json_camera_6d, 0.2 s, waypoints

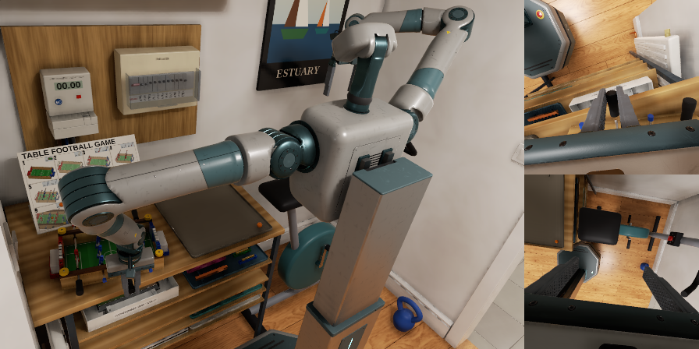R 311 -340 1596, -14 84 53, 81 -21 54, 128. L -409 363 1235, -18 77 61, -90 13 -42, 20. Base. Camera 1903, 14 -83 -53
{"right": {"position": [0.311, -0.340, 1.596], "rotation": [-0.569, -0.505, 0.649, 0.811, -0.215, 0.544], "gripper": 0.128}, "left": {"position": [-0.409, 0.363, 1.235], "rotation": [0.402, 0.624, -0.670, -0.898, 0.126, -0.421], "gripper": 0.020}, "base": [0.000, 0.000, 0.000]}

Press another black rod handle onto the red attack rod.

{"right": {"position": [0.311, -0.340, 1.596], "rotation": [-0.569, -0.506, 0.648, 0.811, -0.214, 0.544], "gripper": 0.128}, "left": {"position": [-0.409, 0.363, 1.235], "rotation": [0.402, 0.624, -0.670, -0.898, 0.126, -0.421], "gripper": 0.000}, "base": [0.000, 0.000, 0.000]}
